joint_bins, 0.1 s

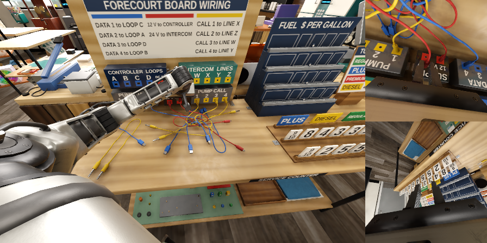R joints 105 85 -93 129 70 -70 48, 445 -330 241, 64 0 -77, 0 100 0, 27. L joints 46 40 -39 94 21 -93 64, 574 344 112, 50 38 -78, -60 80 0, 12. Torso joints 442. Base. Head 32 43. Camera 111 43 470, 62 38 -68, 52 -85 0

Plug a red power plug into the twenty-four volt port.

128 128 128 128 128 128 128 64 126 127 127 125 126 130 130 0 128 128 128 128 128 128
